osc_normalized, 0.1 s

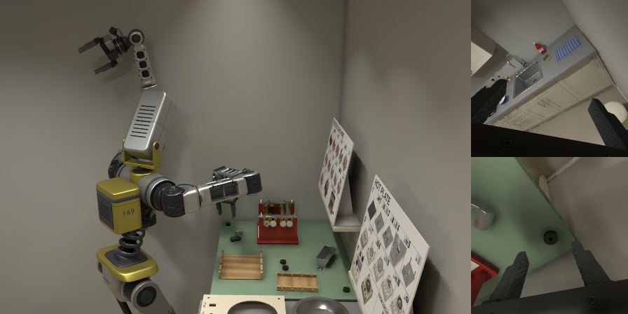R 450 16 928, 21 12 -97, -46 89 1, 58. L -21 277 1624, -78 47 -42, 59 31 -75, 110. Base. Camera -745 -1627 1806, 58 76 -29, 79 -61 -1

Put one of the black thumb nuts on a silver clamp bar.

[0.003, 0.001, -0.019, 0.000, 0.000, 0.000, 0.01, 0.000, 0.000, 0.000, 0.000, 0.000, 0.000, -1.00, 0.000, 0.000, 0.000]
